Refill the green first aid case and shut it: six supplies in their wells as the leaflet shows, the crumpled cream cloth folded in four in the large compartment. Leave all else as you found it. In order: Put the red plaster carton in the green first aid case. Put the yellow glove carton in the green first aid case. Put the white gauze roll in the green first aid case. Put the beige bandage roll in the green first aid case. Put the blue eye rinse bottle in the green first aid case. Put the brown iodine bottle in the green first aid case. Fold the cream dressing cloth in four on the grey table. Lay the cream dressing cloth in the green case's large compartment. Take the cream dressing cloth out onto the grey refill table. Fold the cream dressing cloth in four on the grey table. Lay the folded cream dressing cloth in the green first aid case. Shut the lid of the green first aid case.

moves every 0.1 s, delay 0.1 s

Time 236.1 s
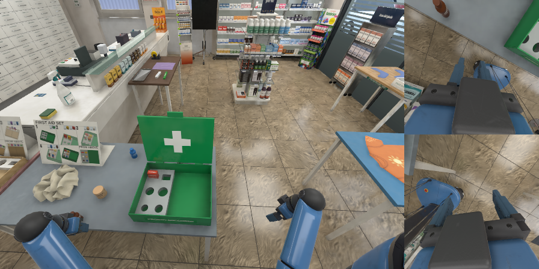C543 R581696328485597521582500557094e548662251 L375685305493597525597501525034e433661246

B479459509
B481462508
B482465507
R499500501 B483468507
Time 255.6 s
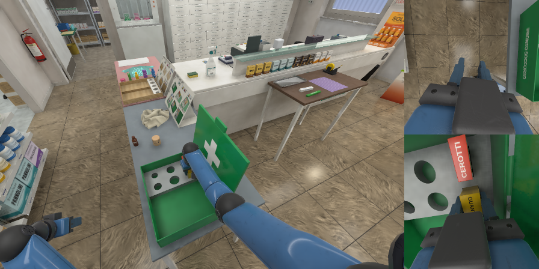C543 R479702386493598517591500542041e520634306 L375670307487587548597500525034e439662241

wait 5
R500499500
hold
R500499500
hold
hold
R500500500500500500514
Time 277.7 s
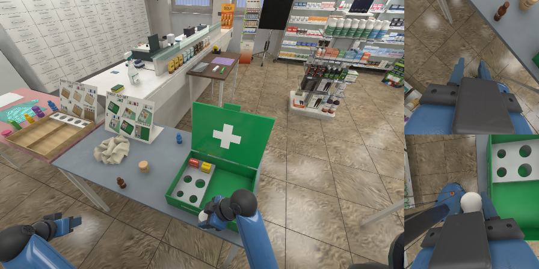C543 R497667310452587513526500597044e556661242 L375670307487587548597500525034e442662239

B533565458
B532565459
B531563460
B530562461
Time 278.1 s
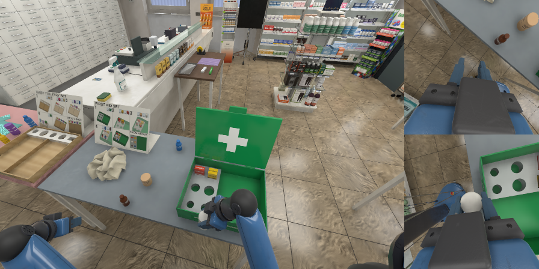C543 R497667310452587513526500597044e556661242 L375670307487587548597500525034e442662239

B529559462
B528557464
B527555465
B525552467
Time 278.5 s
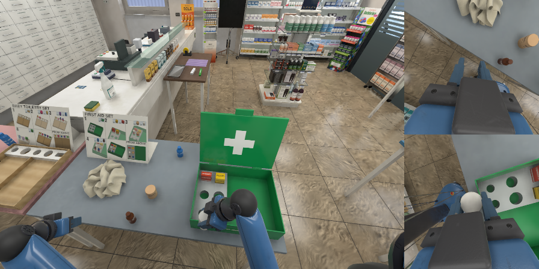C543 R498667310452587513526500597044e556662242 L375670307487587548597500525034e442662240

B524548469
B522545472
B520541474
B517537477
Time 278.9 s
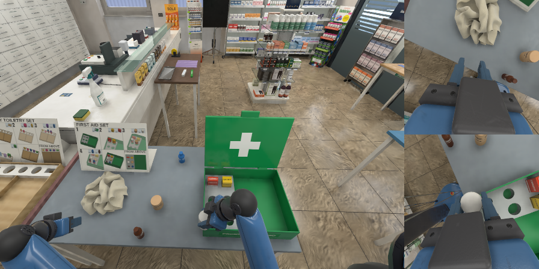C543 R498667310452587513526500597044e555661242 L375670307487587548597500525034e441662240

B515533479
B513528482
B511523485
B509519488
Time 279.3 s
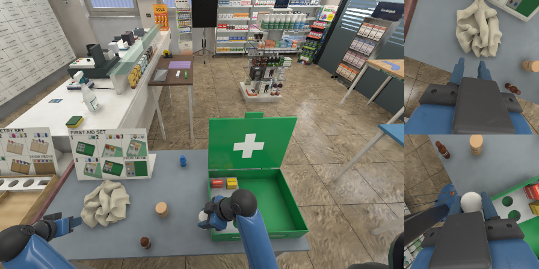C543 R498667310452587513526500597044e554661242 L375670307488587548597500525034e440662241

B506514491
B504508495
B502504498
hold
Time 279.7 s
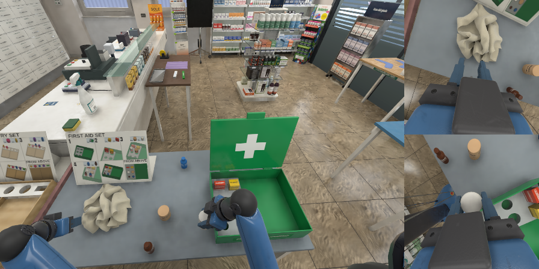C543 R498667310452587513526500597044e553662242 L375670307488587548597500525034e439662241

hold
hold
hold
hold
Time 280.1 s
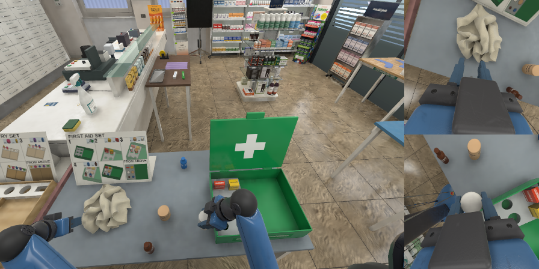C543 R497667310452587513526500597044e552661242 L375670307487587548597500525034e438662241

R500498500 L500498500
R500492500e500493500 L500492500e500493500
R500486500e500486499 L500486500e500486500
R500486500e501484499 L500486500e501484499
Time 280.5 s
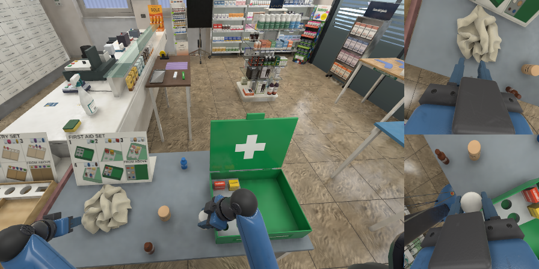C543 R497667310452587513526500597044e552663243 L375669307487587548597500526034e438663241

R500492499e501491499 L500492499e501491499
hold
hold
hold
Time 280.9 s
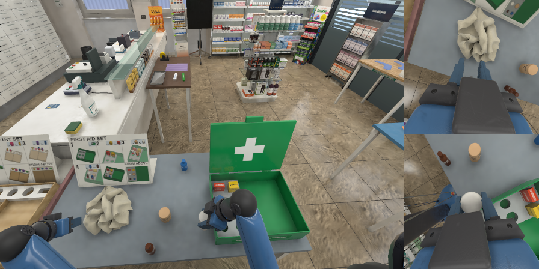C543 R497667310452587513526500597044e552661242 L375670307487587548597500525034e439662241

R502500502
R509503512
R517507523
R524511533500501500500
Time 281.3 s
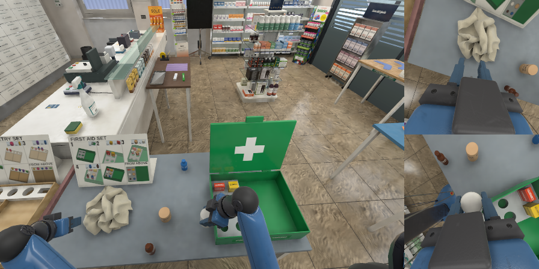C543 R500668314452587513525500597044e552662243 L375670307487587548597500525034e439662242

R528513540
R530516542
R530518540501501499500
R526521534501502499500
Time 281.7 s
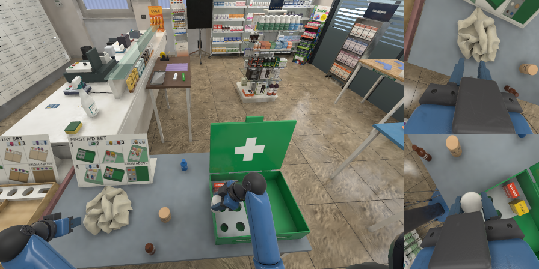C543 R512674330451586513526500597044e549662252 L375670307487587548597500525034e439662241

R520525526
R512531516
R505535507
R502532502
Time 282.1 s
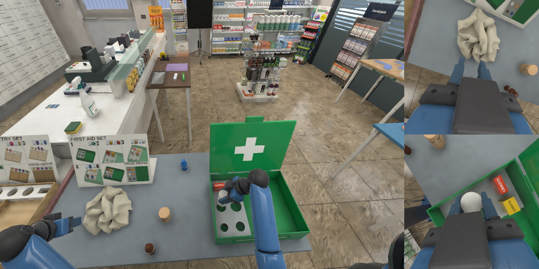C543 R519687341452587514527500596044e550661257 L375670307487587548597500525034e439662241

R500525500
R500514499
R500505499
hold
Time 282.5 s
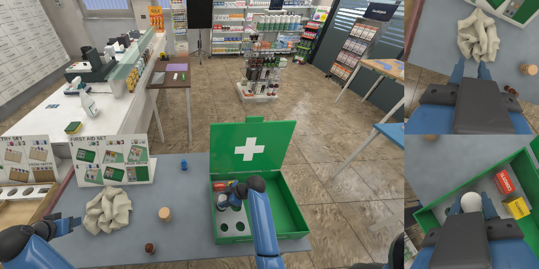C543 R520696341452587514528499596044e550661254 L375670307487587548597500525034e439662241

hold
hold
hold
R499499500
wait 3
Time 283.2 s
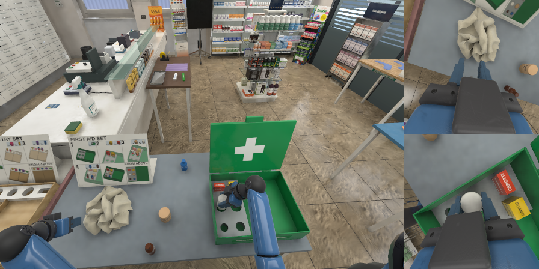C543 R519696341452587514528499596044e550661254 L375670307487587548597500525034e439662241

R500501500
R500503500
R499505499
R499505499
R500505499
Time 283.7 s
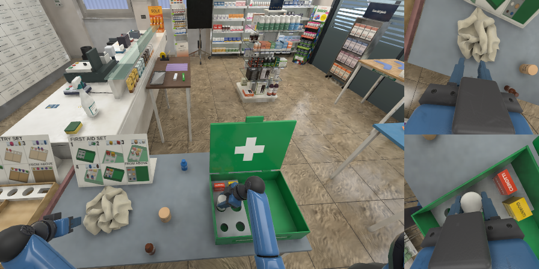C543 R519697341452587514528499596044e550661254 L375670307487587548597500525034e439662241

R500505500
R500506500
R500505500
R500505500
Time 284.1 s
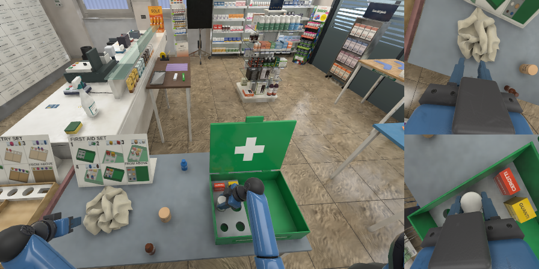C543 R519700341452587514528499596044e550662253 L375670307487587548597500525034e439662241

R500505500
R500505500
R500505500
R500506500
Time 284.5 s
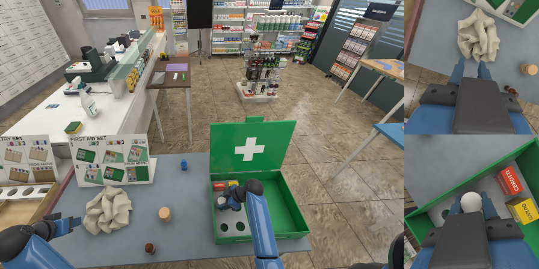C543 R519702341452587514528500596044e550662253 L375670307487587548597500525034e439662241

R500506500
R501505500
R501505500
R500503499
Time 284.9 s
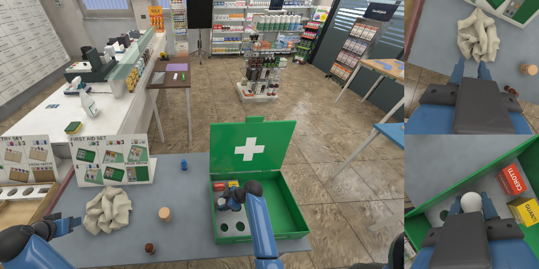C543 R519705341452587514528499596044e550662253 L375670307487587548597500525034e439662241

hold
hold
R500500500500500500514
R500500500500500500510
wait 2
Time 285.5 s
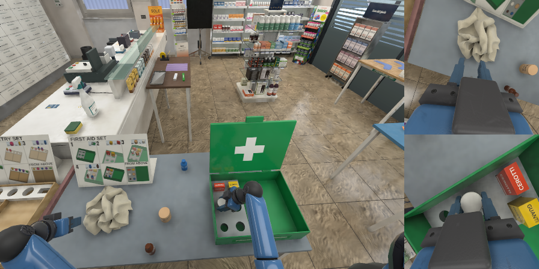C543 R519705340452587514528499596044e550662252 L375670307487587548597500525034e439662241

hold
hold
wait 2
R500486500
R498471500500500500530
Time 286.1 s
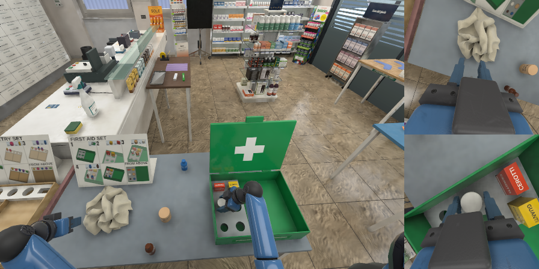C543 R519705340452587514528500596054e550662252 L375670307487587548597500525034e439662241

R490463499500501500500
R479464497499503499500
R465474495498505498500 L500500500
R454485493498506497500
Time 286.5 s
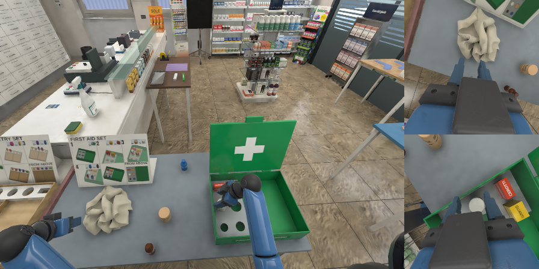C543 R513690340454587515531500595063e549661254 L375670307487587548597500525034e438662241

R450493493498507497500
R449498493498507497500
R449500493498507497500
R449500492499507498500
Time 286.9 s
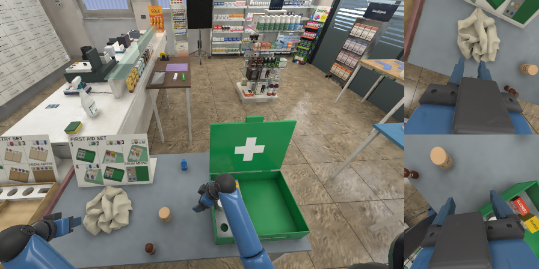C543 R491687336461590517541500591084e546661257 L375670307487587548597500526034e439662241

R449500492499507498500
R449500493498508497500
R449502492498508497500
R451504492498507497500
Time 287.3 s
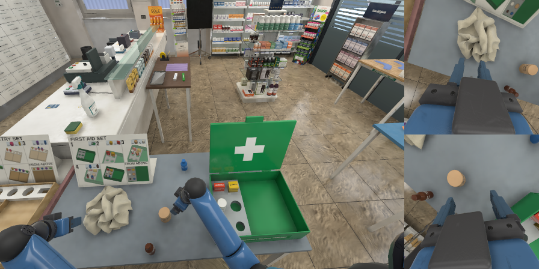C543 R468687333467592520552500586084e538660263 L375670307487587548597500526034e439662241

R456510494498506498500
R464516495499505499500
R480520496
R495520499500500500500
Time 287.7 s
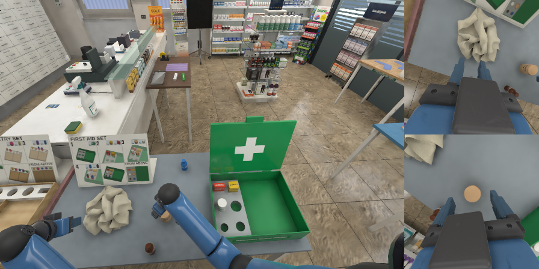C543 R451693330472594520559500581084e527656268 L375670307487587548597500526034e439662241

R502514500
hold
hold
hold
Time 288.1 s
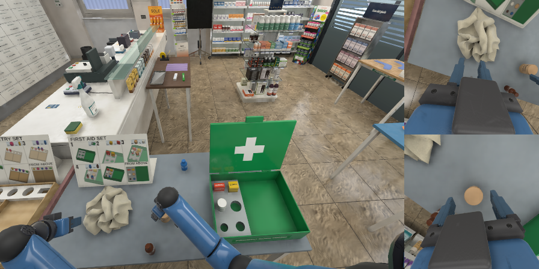C543 R450698330472594520559500581084e526656267 L375670307487587548597500525034e438662241

R499510501
R499520502
R500525502
R500526502
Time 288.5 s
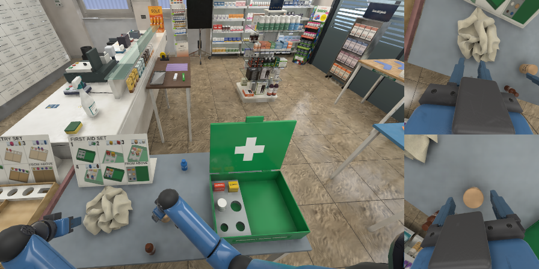C543 R450703331472594520559500581084e527657268 L375670307487587548597500525034e439662241

R500523501500501500500
R499517501
R499508501500500500500
R500502500
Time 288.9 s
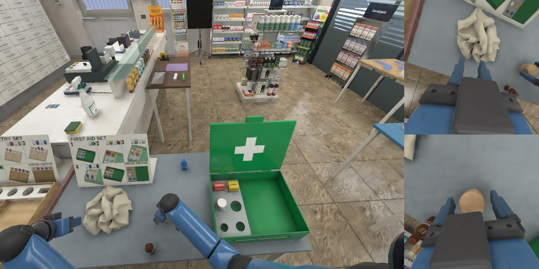C543 R450713331473594520559500580084e527656268 L375670307487587548597500525034e439662241

hold
R501500500500500500461
R500499500
hold
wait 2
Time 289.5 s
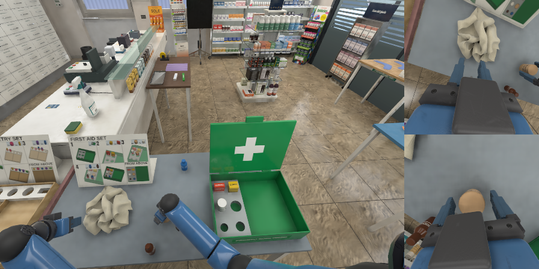C543 R450713331472594520559500581077e527656268 L375670307487587548597500525034e439662241

hold
hold
hold
R500500500500500500491
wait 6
R500486500
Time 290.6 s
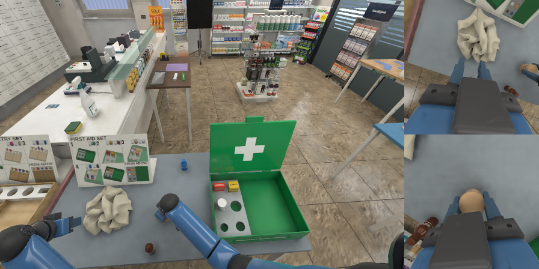C543 R450713332472594520559500581052e527656268 L375670307487587548597500525034e439662241

R500470500
R501457500
R505450500
R516452502500501500500
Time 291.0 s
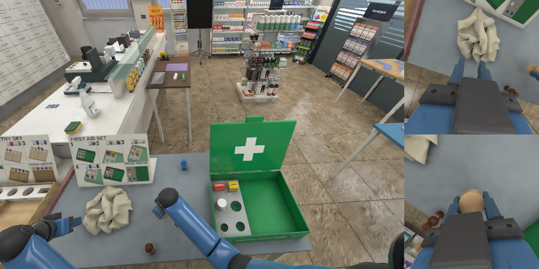C543 R450698331472594520559500581052e526656268 L375670307487587548597500525034e439662241

R530460504500502500500
R543474505500502499500
R550485506500503499500
R554494507499503500500
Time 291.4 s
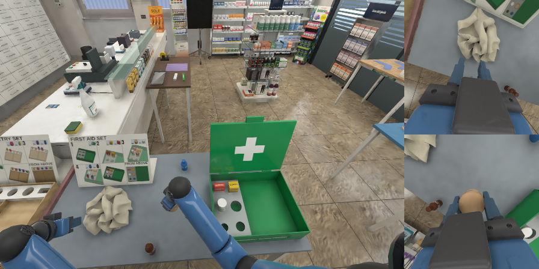C543 R464683333473594521561500579052e531657267 L375670307487587548597500525034e439662241

R555499507499503500500
R555501507500503499500
R555500507500503499500
R555500506500504499500
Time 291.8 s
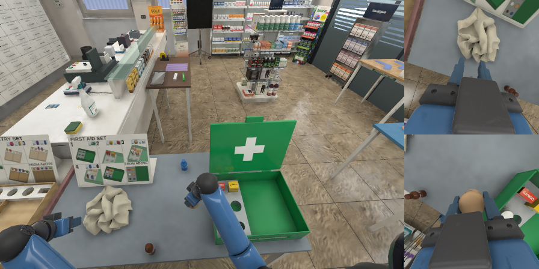C543 R488682336473594522565500576052e540660262 L375670307487587548597500525034e439662241

R555501506500504499500
R555501507500503499500
R555501507500503499500
R555502506500503499500
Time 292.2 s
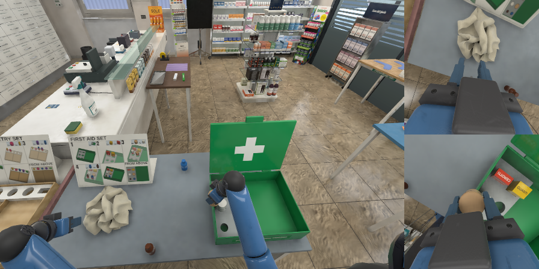C543 R512682339475594523568500573052e547661257 L375670307487587548597500525034e439662241

R554505506500503500500
R548510506501503500500
R539517504500503499500
R525526502
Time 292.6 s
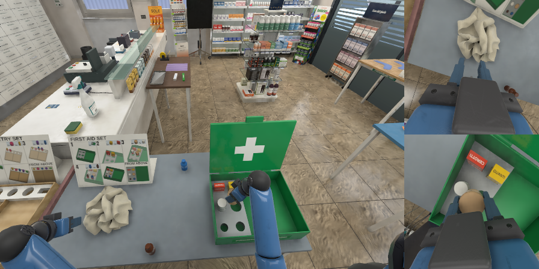C543 R533686342475594524571500570052e549661254 L375670307487587548597500525034e439662241

R513533501500501499500
R505532501
R501525500
R500514499
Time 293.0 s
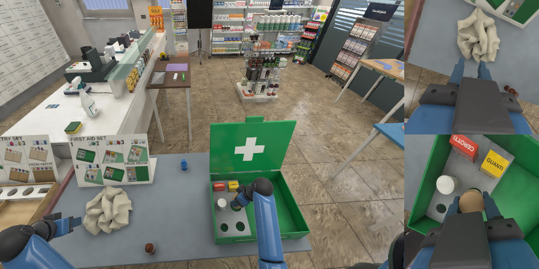C543 R538699343477594524572500569052e550662251 L375670307487587548597500525034e439662241

hold
hold
hold
R501501501
R501503501
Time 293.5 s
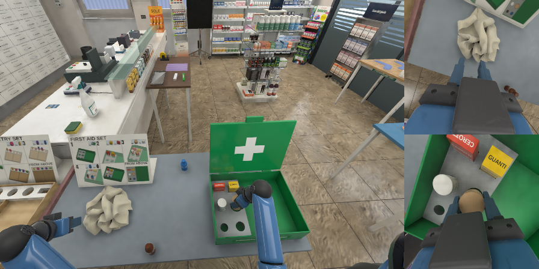C543 R538701342477594524572500569052e550662250 L375670307487587548597500525034e439662241

R501505500
R501505500
R500505500
R500505500
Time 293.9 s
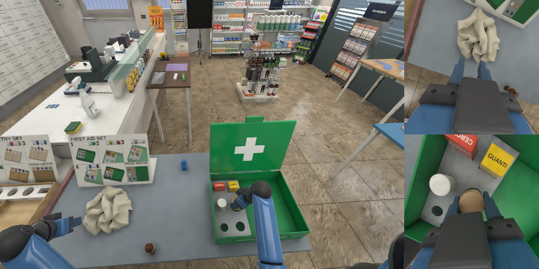C543 R539703343477594524572500569052e550662250 L375670307487587548597500525034e439662241

R500505499
R501505499
R500505500
R500505500
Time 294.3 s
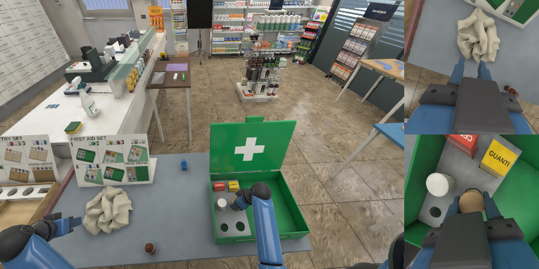C543 R539706342477594524572500569052e550662249 L375670307487587548597500525034e439662241

R500505500
R500506500
R500506500
R500505499
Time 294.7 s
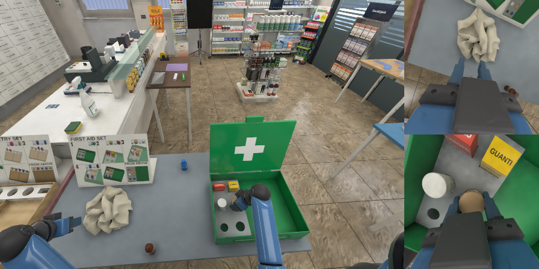C543 R539708343477594524572500569052e550662249 L375670307487587548597500525034e439662241

R500505499
R500505500
R500503500
hold
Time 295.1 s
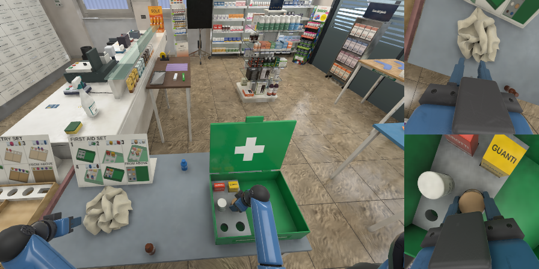C543 R539711343477594524572500569052e550662249 L375670307487587548597500525034e439662241

hold
R500500500500500500514
R500500500500500500510
hold
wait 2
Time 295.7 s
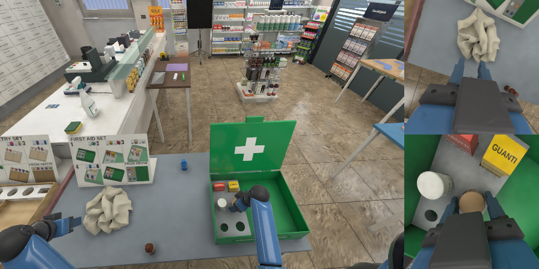C543 R539711343477594524572500569066e550662249 L375670307487587548597500525034e439662241

hold
hold
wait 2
R500487500 L510501510500503500520
R501473499 L520503521500505500500
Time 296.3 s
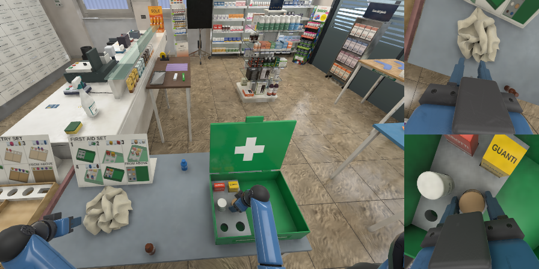C543 R539711343477594524572500569062e550662249 L375670307487587548597500525034e439662241

R507464498501503500500 L528505529500507500500
R516461497501506501500 L533506534500509500500
R528466494501510501500 L535506537500510500500
R538474491501514500500 L536506537500510500500
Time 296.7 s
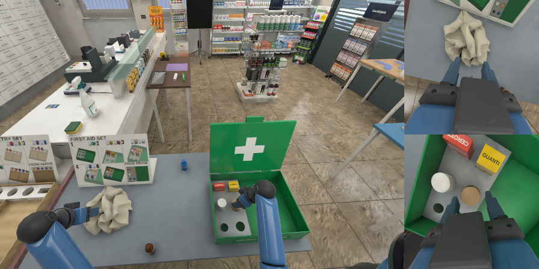C543 R542696342478594527575499566062e550662249 L386672319492587549599500515054e440662242

R543481489501516500500 L536506537501510500500
R544485489501517501500 L536506537501510499500
R545487489501517501500 L536506537500510499500
R546488489502517500500 L535506538500510500500
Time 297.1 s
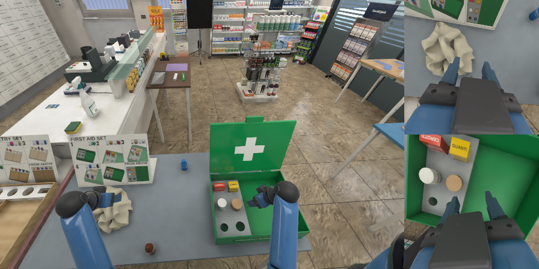C543 R560687337483593533588499547062e550662247 L402675336500587550600500500054e438661246

R546488488502517500500 L535506538501510500500
R546488488501517500500 L536506538501510499500
R546488489501517500500 L536506537500510499500
R546489489501517500500 L536506537500510500500
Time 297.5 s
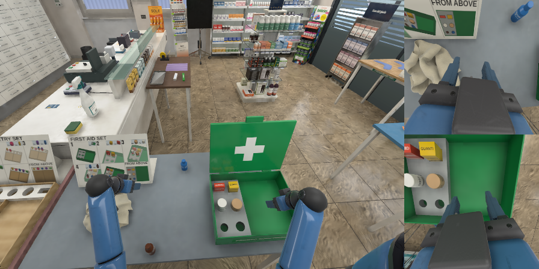C543 R580681332491592539597499523062e549662247 L417678352507587549599500486054e437660254

R545489489502517500500 L536506537501509500500
R541490489502515500500 L536506537501509500500
R533492491501512500500 L536507537500510500500
R523494494500509500500 L535507537500510500500
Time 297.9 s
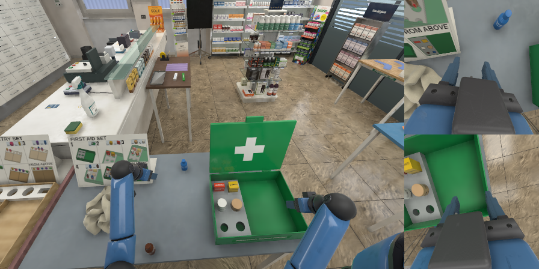C543 R599676328501591542600500499062e552662250 L433681368514587548596500472054e438657266

R512497497 L535506537500510499500
L535506537500510499500
R500500500 L535506537501510500500
L535506537501510500500
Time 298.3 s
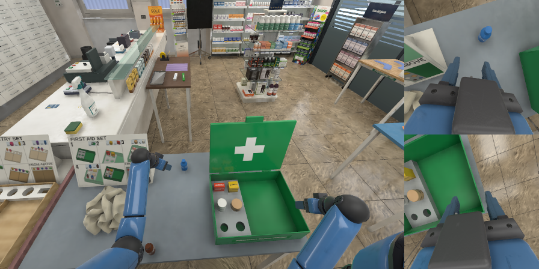C543 R605675326504591542600500491062e554661252 L449684385521587545591500458054e440651281

L534506535500509500500
L532505533500509500500
L525504527501507500500
L517502519501505500500
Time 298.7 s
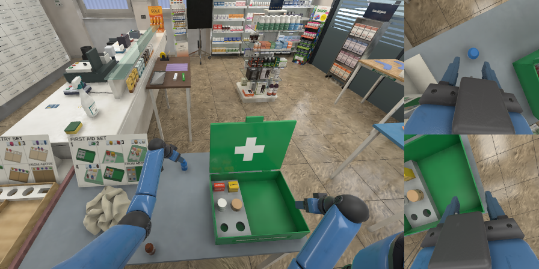C543 R605675326504591542600500491062e554661252 L464687400527587541583500445054e445641296

L508501509
hold
hold
hold
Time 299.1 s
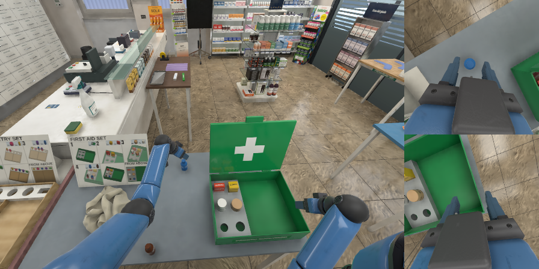C543 R605675326504591542600500491062e554661252 L468688405529587540581500441054e446637301

L500510500500500499500
L500520500
L500525500
L499526500
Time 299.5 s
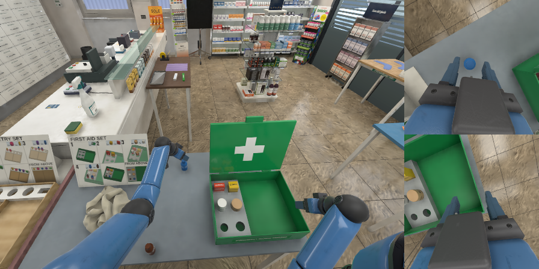C543 R605675326504591542600500491062e554662252 L468692405530587540581500441054e446636302

L499523499
L500517499
L500509500
hold
